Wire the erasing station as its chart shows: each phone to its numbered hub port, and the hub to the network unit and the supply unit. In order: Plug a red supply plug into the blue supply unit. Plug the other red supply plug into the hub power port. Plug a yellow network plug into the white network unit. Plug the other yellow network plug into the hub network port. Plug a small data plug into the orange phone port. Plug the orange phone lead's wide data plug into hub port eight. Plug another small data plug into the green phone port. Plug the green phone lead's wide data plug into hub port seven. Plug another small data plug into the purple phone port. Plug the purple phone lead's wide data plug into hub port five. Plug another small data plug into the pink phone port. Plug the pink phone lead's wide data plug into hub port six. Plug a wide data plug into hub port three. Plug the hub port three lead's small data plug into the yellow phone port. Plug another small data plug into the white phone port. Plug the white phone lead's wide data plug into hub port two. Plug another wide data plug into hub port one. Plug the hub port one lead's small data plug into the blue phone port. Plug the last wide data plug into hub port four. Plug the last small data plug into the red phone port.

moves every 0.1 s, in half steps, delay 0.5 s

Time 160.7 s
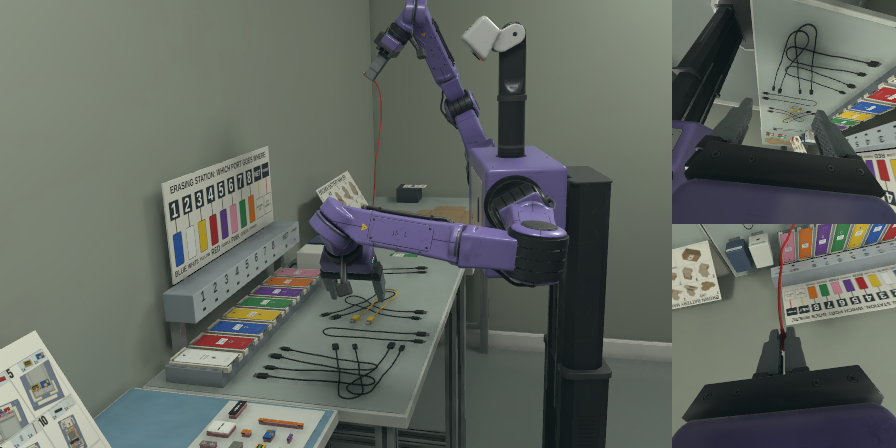C514 R525511744441579518470500404010e595537762 L507610566516582555404500529084e577574506

hold
hold
hold
hold
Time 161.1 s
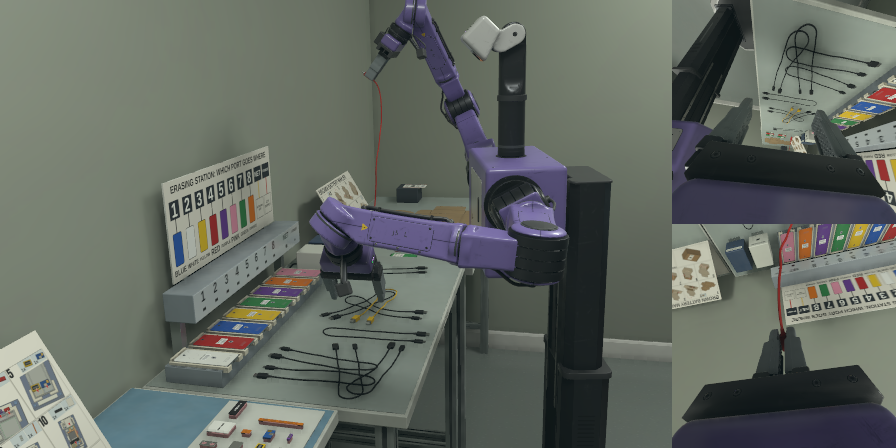C514 R525511744441579518470500404010e595537762 L507610566516582555404500529084e577574506

hold
hold
hold
hold
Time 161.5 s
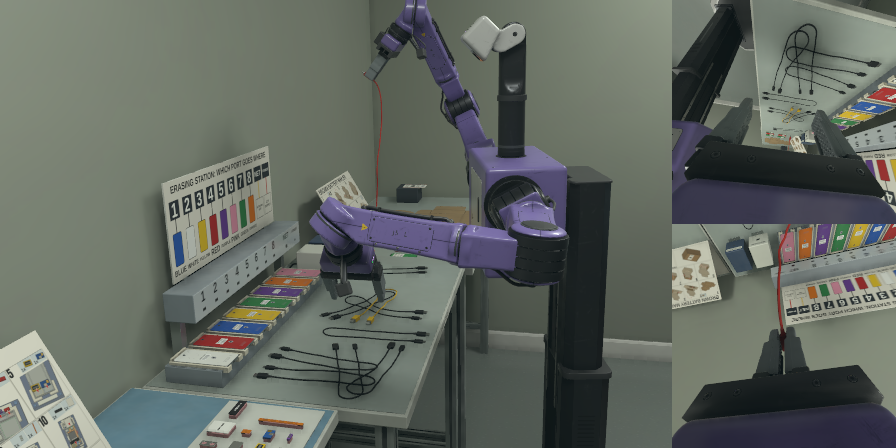C514 R525511744441579518470500404010e595537762 L507610566516582555404500529084e577574506

hold
hold
hold
hold
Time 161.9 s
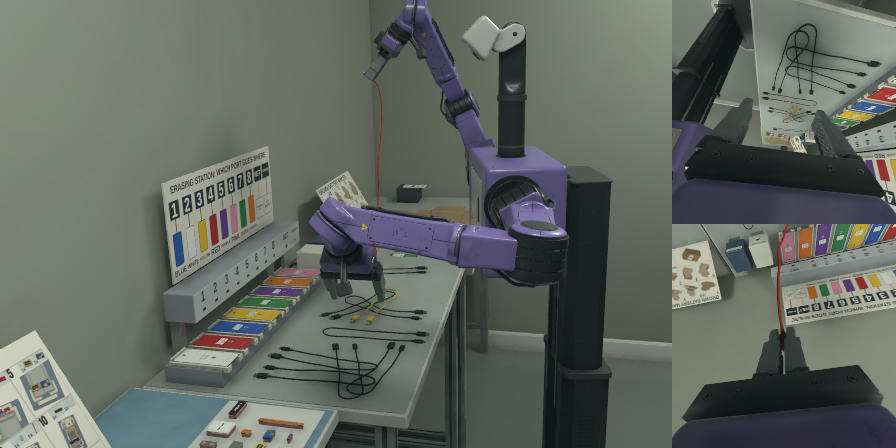C514 R525511744441579518470500404010e595537762 L507610566516582555404500529084e577574506

hold
hold
hold
hold
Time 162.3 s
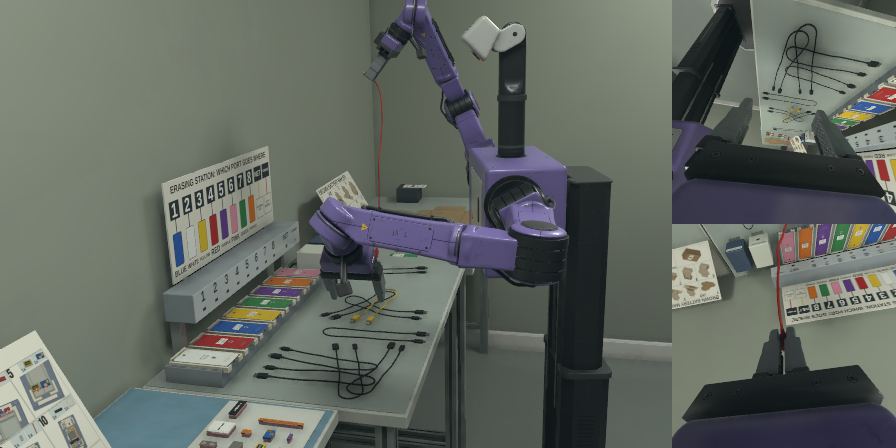C514 R525511744441579518470500404010e595537762 L507610566516582555404500529084e577574506

hold
hold
hold
hold
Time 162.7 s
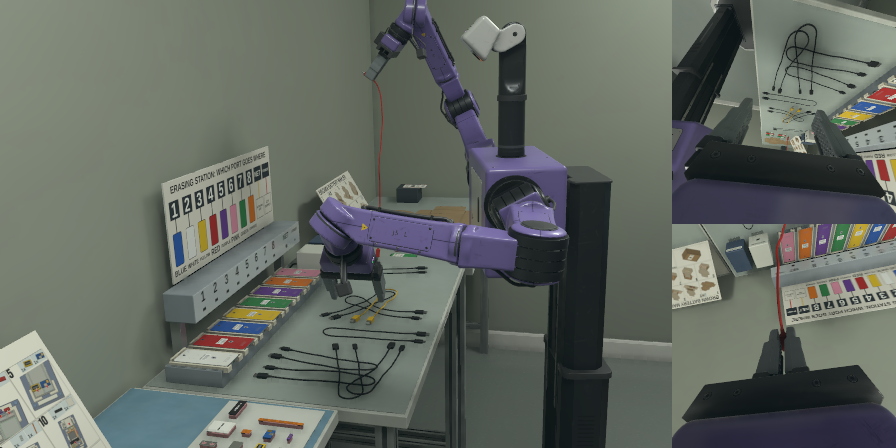C514 R525511744441579518470500404010e595537762 L507610566516582555404500529084e577574506

hold
hold
hold
hold
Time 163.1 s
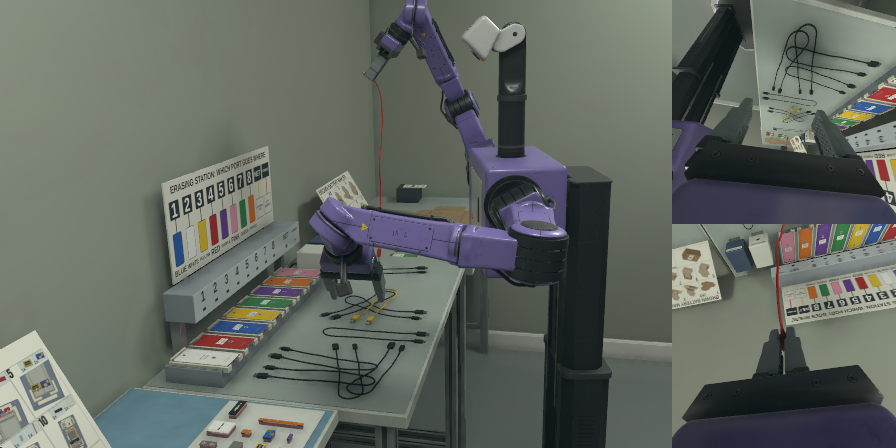C514 R525511744441579518470500404010e595537762 L507610566516582555404500529084e577574506

hold
hold
hold
hold
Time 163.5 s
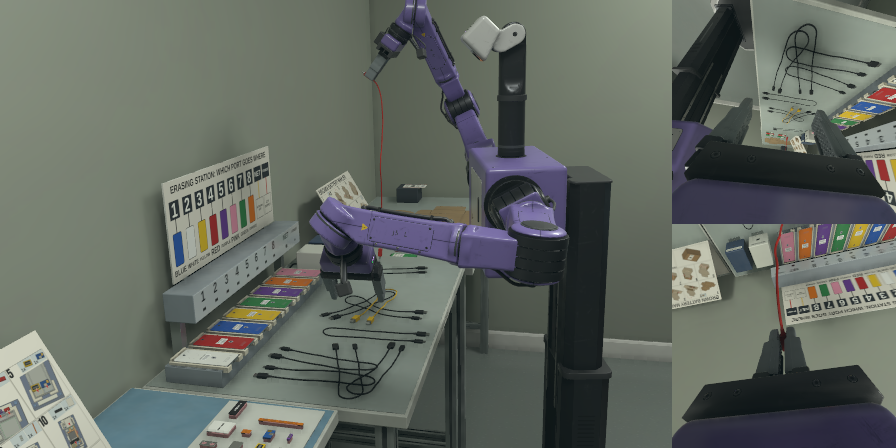C514 R525511744441579518470500404010e595537762 L507610566516582555404500529084e577574506

hold
hold
hold
hold
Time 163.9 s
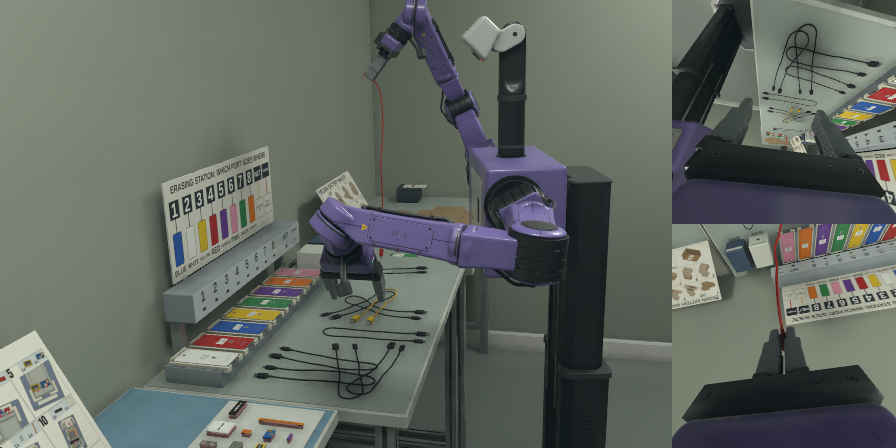C514 R525511744441579518470500404010e595537762 L507610566516582555404500529084e577574506

hold
hold
hold
hold
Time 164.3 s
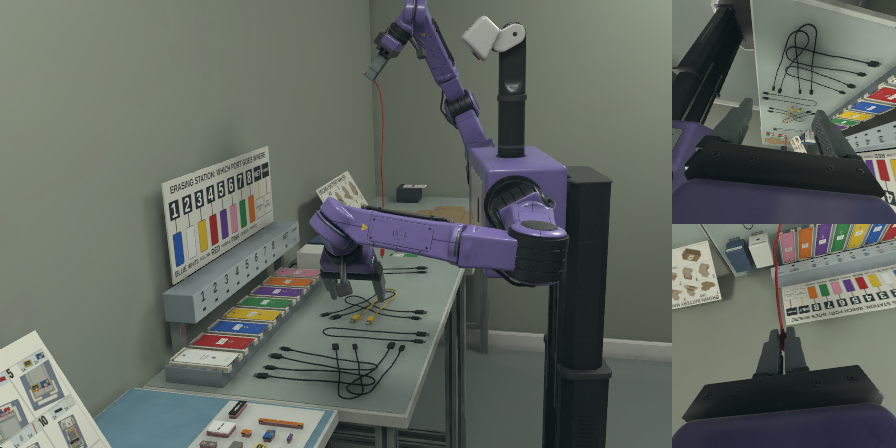C514 R525511744441579518470500404010e595537762 L507610566516582555404500529084e577574506

hold
hold
hold
hold
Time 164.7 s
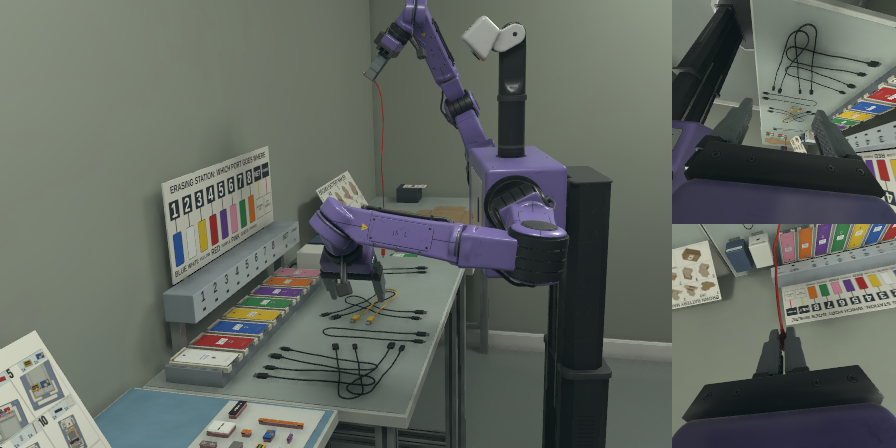C514 R525511744441579518470500404010e595537762 L507610566516582555404500529084e577574506

hold
hold
hold
hold
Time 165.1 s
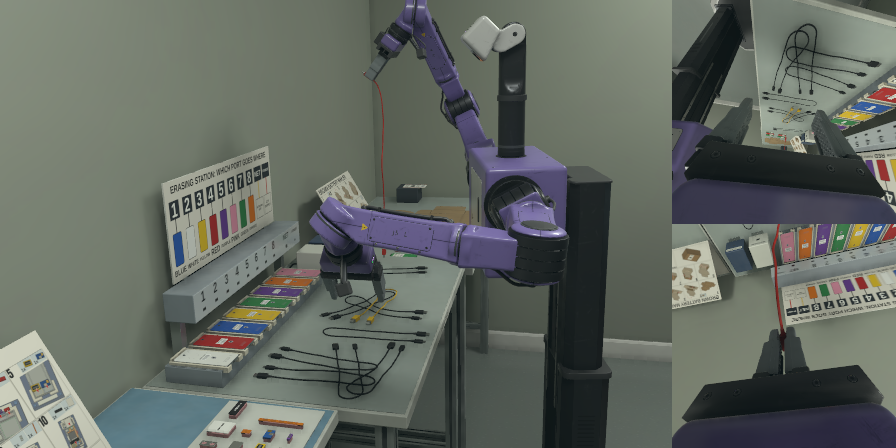C514 R525511744441579518470500404010e595537762 L507610566516582555404500529084e577574506

hold
hold
hold
hold
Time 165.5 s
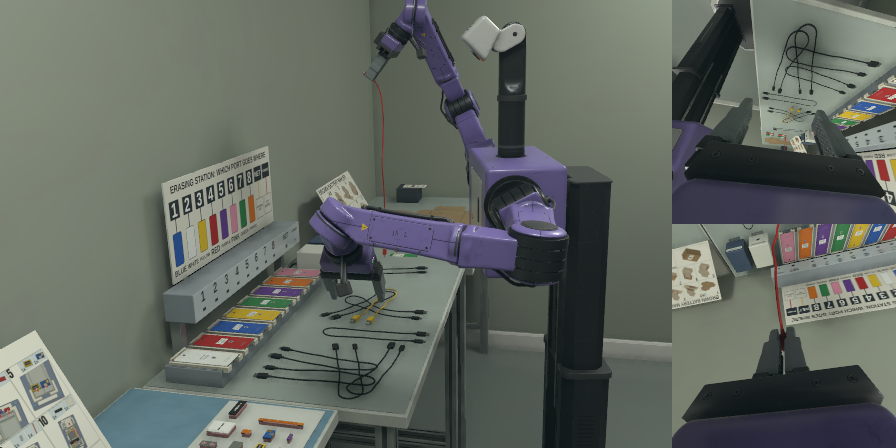C514 R525511744441579518470500404010e595537762 L507610566516582555404500529084e577574506

hold
hold
hold
hold
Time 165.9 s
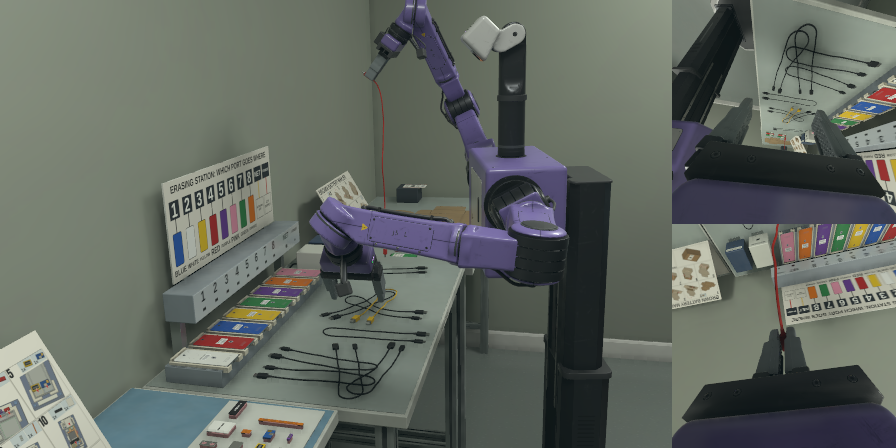C514 R525511744441579518470500404010e595537762 L507610566516582555404500529084e577574506

hold
hold
hold
hold
